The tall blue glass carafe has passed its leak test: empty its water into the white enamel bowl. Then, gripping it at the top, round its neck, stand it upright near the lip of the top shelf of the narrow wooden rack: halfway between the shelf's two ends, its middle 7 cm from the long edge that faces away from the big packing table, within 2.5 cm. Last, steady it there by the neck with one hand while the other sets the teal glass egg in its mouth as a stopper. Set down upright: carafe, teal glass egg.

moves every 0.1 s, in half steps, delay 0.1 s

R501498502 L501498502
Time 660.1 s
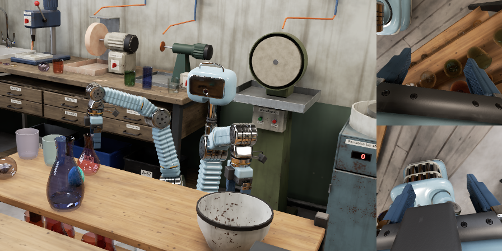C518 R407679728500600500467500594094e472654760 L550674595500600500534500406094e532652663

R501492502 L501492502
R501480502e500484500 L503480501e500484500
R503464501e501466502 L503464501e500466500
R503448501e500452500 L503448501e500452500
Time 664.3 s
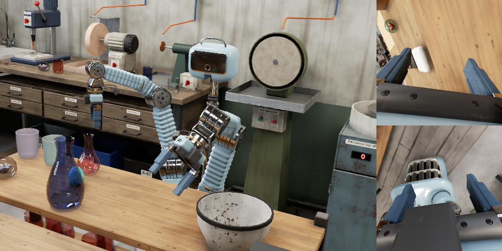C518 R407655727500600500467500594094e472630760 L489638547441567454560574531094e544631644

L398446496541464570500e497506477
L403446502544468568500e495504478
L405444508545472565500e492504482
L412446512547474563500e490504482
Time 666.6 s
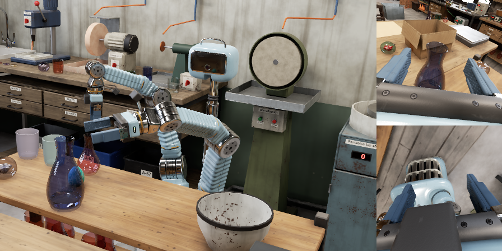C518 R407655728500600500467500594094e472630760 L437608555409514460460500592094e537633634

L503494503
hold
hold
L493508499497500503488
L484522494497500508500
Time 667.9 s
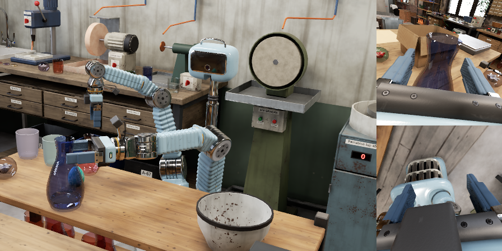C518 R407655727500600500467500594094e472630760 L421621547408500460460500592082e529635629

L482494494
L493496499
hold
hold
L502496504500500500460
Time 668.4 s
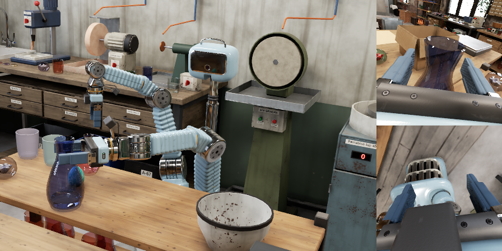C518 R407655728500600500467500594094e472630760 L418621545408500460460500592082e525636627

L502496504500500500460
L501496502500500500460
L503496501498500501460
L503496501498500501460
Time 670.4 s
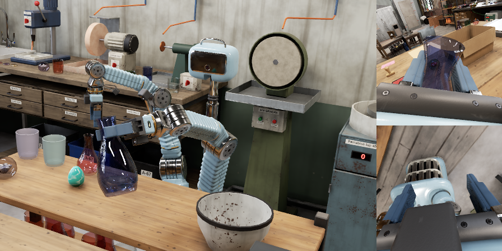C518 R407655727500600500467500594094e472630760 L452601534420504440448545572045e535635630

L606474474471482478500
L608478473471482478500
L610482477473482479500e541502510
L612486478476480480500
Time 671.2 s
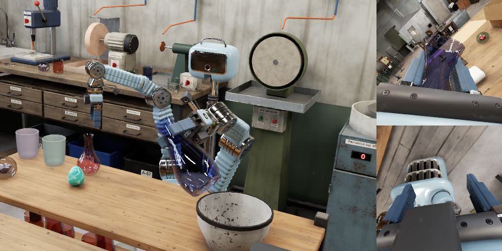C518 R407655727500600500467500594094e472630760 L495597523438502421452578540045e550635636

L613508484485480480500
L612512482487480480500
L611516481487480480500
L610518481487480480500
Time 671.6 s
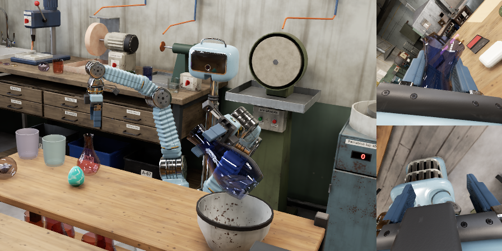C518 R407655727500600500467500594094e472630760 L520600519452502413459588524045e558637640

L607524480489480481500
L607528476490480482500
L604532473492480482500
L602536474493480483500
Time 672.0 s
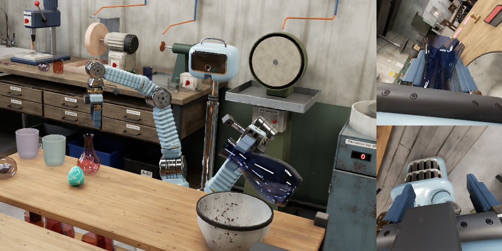C518 R407655727500600500467500594094e472630760 L538606514462501407466593515045e563639641

L590536477493480483500
L580532479494482485500
L564526481496484486500
L552522484498488490500
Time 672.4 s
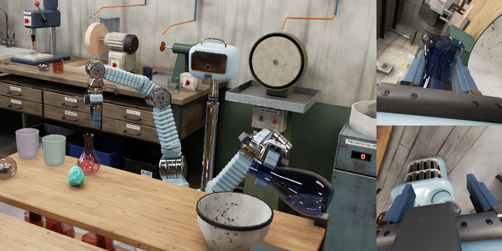C518 R407655727500600500467500594094e472630760 L557614508476500403474596507045e569642640

L529510492
L513500499
L502494504498498496500
L500494504498498494500
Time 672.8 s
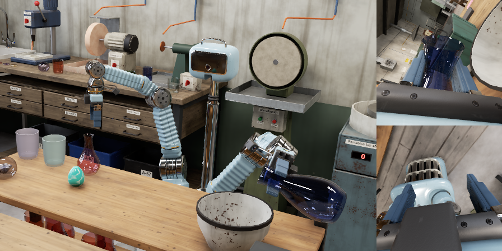C518 R407655727500600500467500594094e472630760 L561617507478501402475597506045e570642640

hold
hold
L499500503496502486500
L495506504493502479500
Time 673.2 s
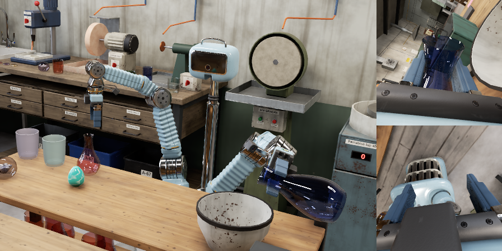C518 R407655727500600500467500594094e472630760 L561617507479501402478597505045e570643640

L493510503493500473500
L493508503493500475500
L493508503493500475500
L493506505493500475500
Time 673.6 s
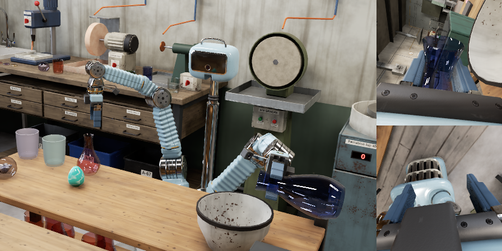C518 R407655727500600500467500594094e472630760 L559619507478500402492600502045e571643640

L491504504494500472500
L493502505494502472500
L491502504493502473500
L493498505493500475500
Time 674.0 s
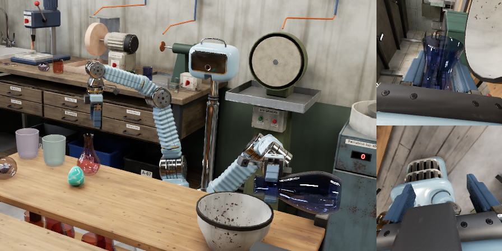C518 R407655727500600500467500594094e472630760 L558622507478500402509600498045e572644641

L492494506493500475500
L492492506495500474500
L489492505493500475500
L489492505493500475500
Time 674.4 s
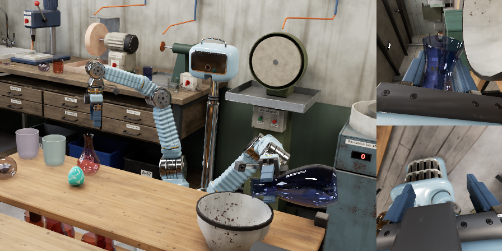C518 R407655727500600500467500594094e472630760 L556622507478500402524597495045e573644642

L489492505493500473500
L490490507494500472500
L488490507493500473500
L488490507493500475500
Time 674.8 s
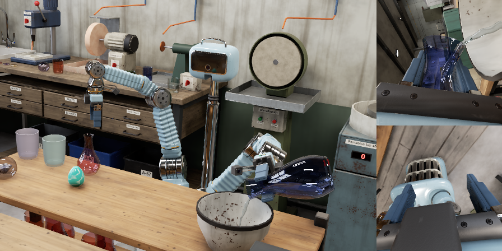C518 R407655727500600500467500594094e472630760 L554621508478500402540591491045e572643642

L487492506493500475500
L487492506495500474500
L485492506493500475500
L485490506493500475500
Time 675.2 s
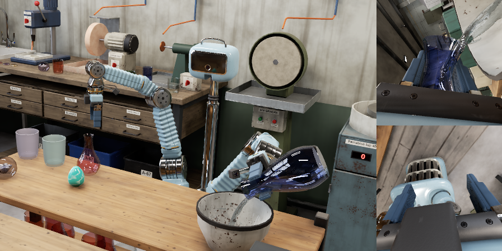C518 R407655727500600500467500594094e472630760 L551620509478500402555583488045e571643642

L485490506494500476500
L487490506494500476500
L489492505495500478500
L492492506497500482500
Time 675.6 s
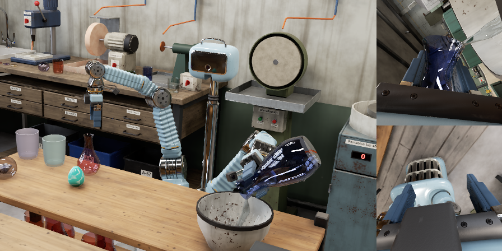C518 R407655727500600500467500594094e472630760 L548620509478500402567573485045e570642643

L495494504498500490500
hold
hold
hold
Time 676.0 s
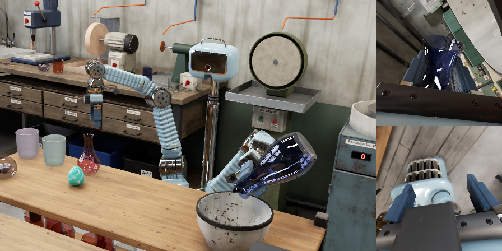C518 R407655727500600500467500594094e472630760 L547620509478500402571569484045e569641643

hold
hold
hold
L500492504
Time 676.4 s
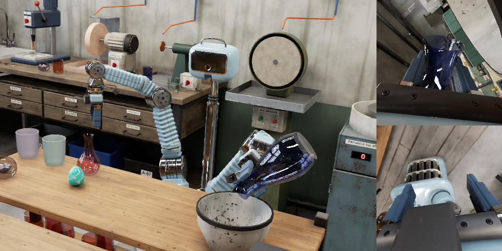C518 R407655727500600500467500594094e472630760 L547620509478500402571569484045e569641643

hold
hold
hold
hold
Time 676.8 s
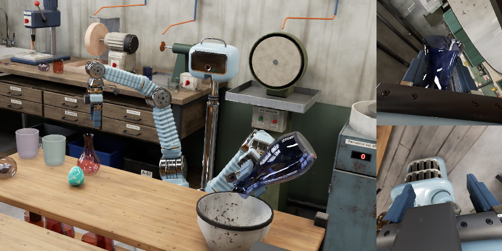C518 R407655727500600500467500594094e472630760 L547619509478500402571569484045e569641643

hold
hold
hold
hold
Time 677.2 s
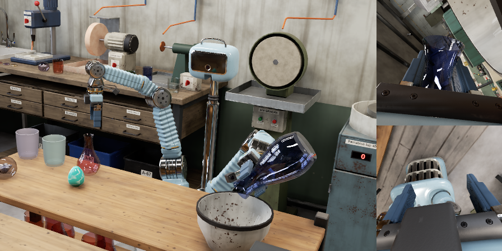C518 R407655727500600500467500594094e472630760 L547619509478500402571569484045e569641643

hold
hold
hold
hold
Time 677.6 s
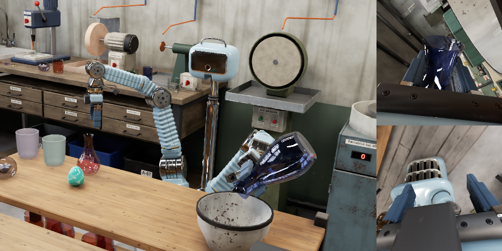C518 R407655727500600500467500594094e472630760 L547619509478500402571569484045e569641643

hold
hold
L502494504498500496500
hold
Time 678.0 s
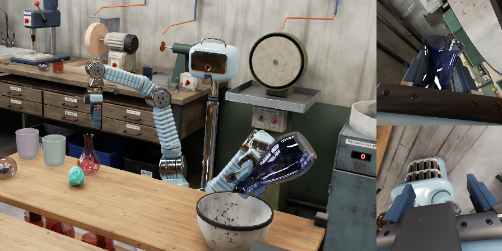C518 R407655727500600500467500594094e472630760 L547619509478500402571569484045e569641643

hold
hold
hold
hold
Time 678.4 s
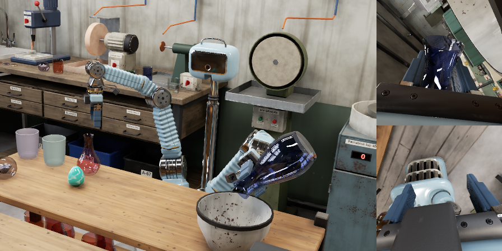C518 R407655727500600500467500594094e472630760 L547619510478500402571568484045e569641643

hold
hold
hold
hold
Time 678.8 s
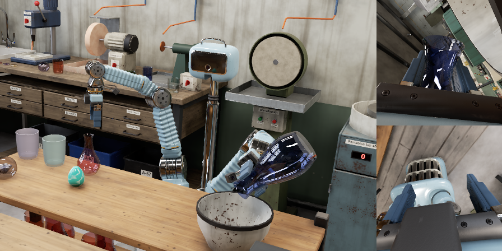C518 R407655727500600500467500594094e472630760 L547619510478500402571568484045e569641643

hold
hold
hold
hold
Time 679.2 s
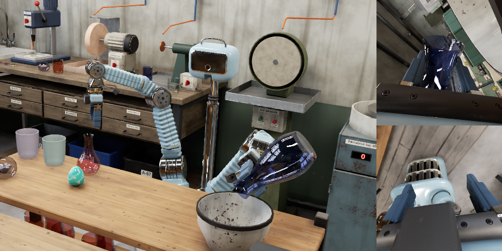C518 R407655727500600500467500594094e472630760 L547619510478500402571568484045e569641643

L504494505502500510500
L507492506504500520500
L511488506506500530500
R502498499498500501500 L511486506506500534500
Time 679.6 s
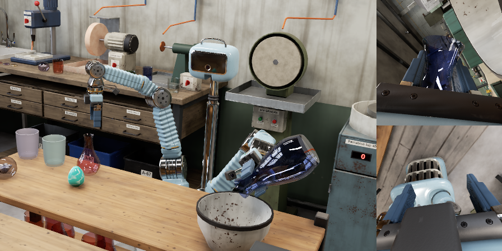C518 R407655727500600500467500594094e472630760 L548619510478501402562578486045e569641644

R503492486493496505500 L513488505507498536500e503502501
R504486468489492509500 L511488506507498536500
R504480448481490517500 L512488508508500538500
R505478435476488521500 L510486509508500538500
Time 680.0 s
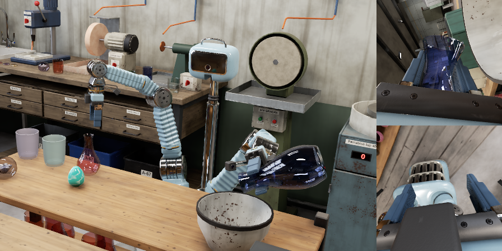C518 R408654723496600495463503593094e472630761 L550618510479500402541591491045e569641644

R506474428473484524500 L510486513507500536500
R508472423472482525500 L505482517507502536500
R508470423470482526500 L498480525507504536500
R512470421469484524500 L493476534509504535500
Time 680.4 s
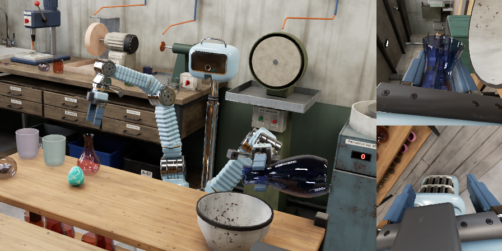C518 R409649708482595477452512587094e475630765 L551616513478500403514599497045e569640646

R513470423472484525500 L484474544509504535500
R514470422472484525500 L479472553509506535500
R519470422470482526500 L470468563511510535500
R521468421469482524500 L464464572511512535500
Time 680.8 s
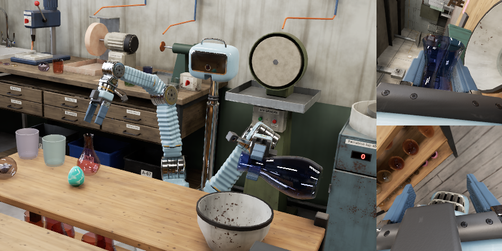C518 R411644692470585457441519578094e478630769 L548612521475501403487599505045e567638652

R521470423470482526500 L457460582511512535500
R524470424470484526500 L451462584511514535500
R527470425470484526500 L450466582512514534500
R530468424472482525500 L450474576512512534500
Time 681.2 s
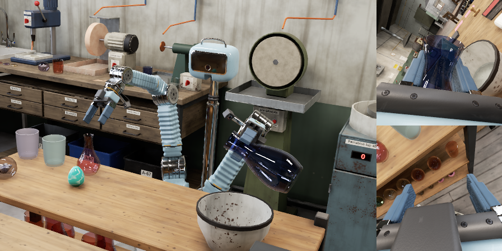C518 R416638675462566435427522565094e479630774 L538605538465502406460590517045e565637666

R532468423472482525500 L450482567514512533500
R535470424470482526500 L452488560514512533500
R538470425470484526500 L457494551516510532500
R540470426470484526500 L459500546516508532500
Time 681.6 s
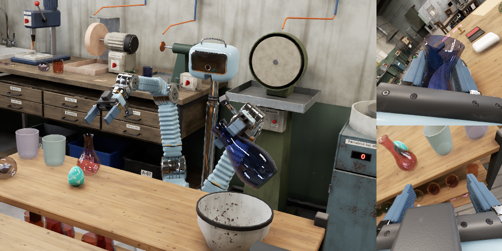C518 R422633661461549422418521553094e480630775 L530603549459503409443577528045e563636673

R543468427472482525500 L461504541517508534500
R544470429472482525500 L460510534517508534500
R545470428472484525500 L462514529519508533500
R548472429469484524500 L463516525519506533500
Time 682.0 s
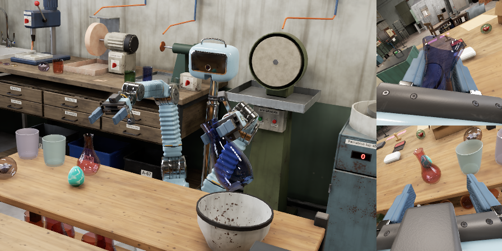C518 R431627645465523409409514538094e481630771 L521606557453504412427554542045e561636680

R551470430472482525500 L465518524520506533500
R548472438473484523500 L464518522520506533500
R544476444476486521500 L466518523520506531500
R539480453479488518500 L469516520517506530500
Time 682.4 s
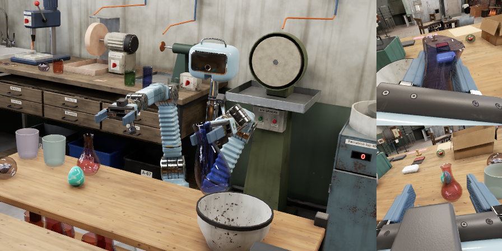C518 R441622631474502404404505526094e479629764 L514611561448505415419528551045e559637684

R531482465484490513500 L473514518515506524500
R526484474487492510500e478504483 L477512517514504522500
Re485502491 L478512516511504519500
R506494498 L481514517509502516500
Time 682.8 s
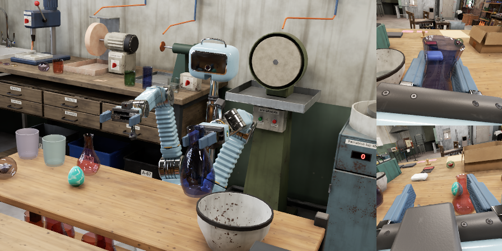C518 R445620626479492403402500521094e476630761 L509614563445505417417511555045e559637685

L483522516506502508500
L486526517502502506500
L489524515
L494516511501500502500
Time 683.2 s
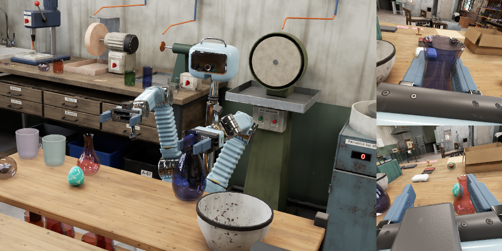C518 R445620625479491403402500521094e475630761 L505619566443503418418504557045e561638687

L499506507
hold
hold
hold
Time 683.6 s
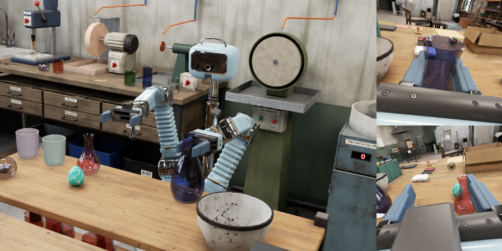C518 R446620625479491403402500521094e475630761 L505621567444503417417503556045e563640688

R501498502
hold
R502496504
hold
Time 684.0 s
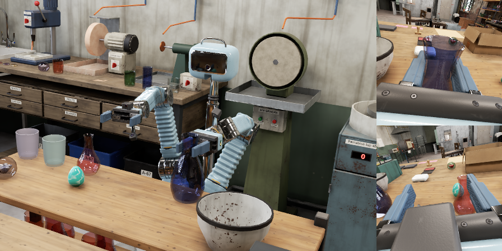C518 R446620625479491403402500521094e475630761 L505621567444503417417503556045e563640688

hold
hold
L501496502499500498500
hold
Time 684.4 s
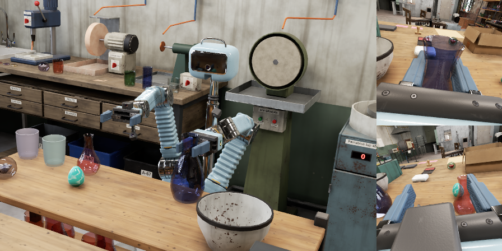C518 R446620626479491403402500521094e475630761 L505621567444503417417503556045e563640688

hold
hold
L501496502500500500519
hold
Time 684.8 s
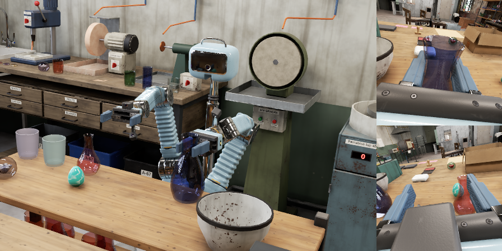C518 R446620626479491403402500521094e475630761 L505621567444503417418503556047e563640688

hold
L501498502
L502498504
L511494519501500502500
